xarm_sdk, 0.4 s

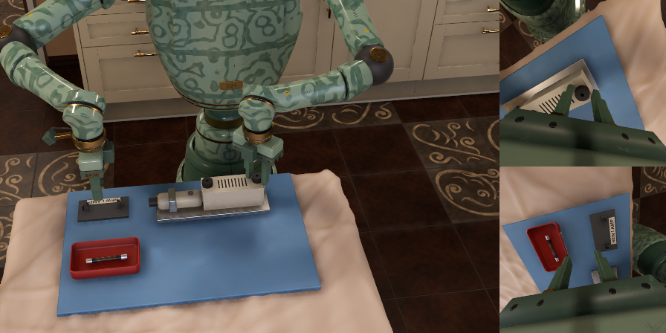R 456 -337 918, 0 -1 -100, -100 1 0, 42. L 413 27 868, 0 0 -100, 68 73 0, 33. Base. Camera 1635 -178 1949, -75 12 -65, 15 99 0
right.set_servo_cartesian([456.2, -337.0, 918.4, -179.9, -0.5, -90.7])
right.set_gripper_position(328)
left.set_servo_cartesian([413.2, 26.8, 868.1, -179.9, -0.3, 136.9])
left.set_gripper_position(259)
base.move(0.0, 0.0, 0.0)

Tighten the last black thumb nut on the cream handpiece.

right.set_servo_cartesian([456.3, -336.9, 918.5, -179.9, -0.5, -90.7])
right.set_gripper_position(332)
left.set_servo_cartesian([412.6, 26.5, 868.4, -180.2, -0.4, 191.7])
